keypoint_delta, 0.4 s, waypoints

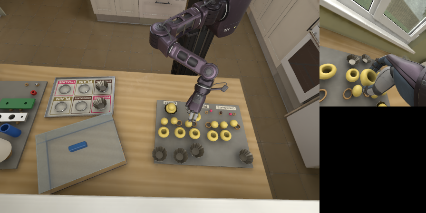R 203 630 307, 9 99 -12, -53 -5 -85, 43, tips 13 10 104, 20 65 105, 6 65 105, -9 36 48, -18 35 44. Base. Camera 770, 6 87 48, 100 -7 0

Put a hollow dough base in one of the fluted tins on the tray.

R353500538493499477491501518t500507499i500497500m500496499r500500500l500500500 B500500500
